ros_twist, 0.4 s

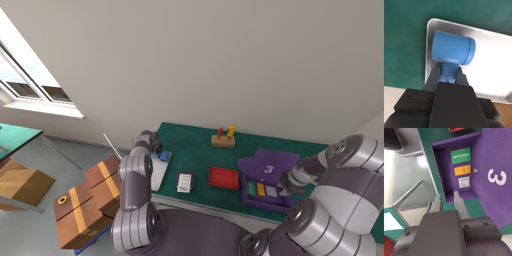R 355 -380 231, 1 -1 -100, 100 -1 1, 30. L 538 396 41, 0 0 -100, -100 -1 0, 38. Base. Head 12 44. Camera 24 17 905, 70 14 -70, 20 -98 0

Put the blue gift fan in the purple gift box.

right_twist: {linear: {x: 0.000, y: 0.000, z: 0.000}, angular: {x: 0.00, y: 0.00, z: 0.00}}
right_gripper: {position: 0.030}
left_twist: {linear: {x: 0.000, y: 0.000, z: 0.054}, angular: {x: 0.00, y: 0.00, z: 0.00}}
left_gripper: {position: 0.032}
cmd_vel: {linear: {x: 0.000, y: 0.000}, angular: {z: 0.000}}
head: {pan: 0.00, tilt: 0.00}
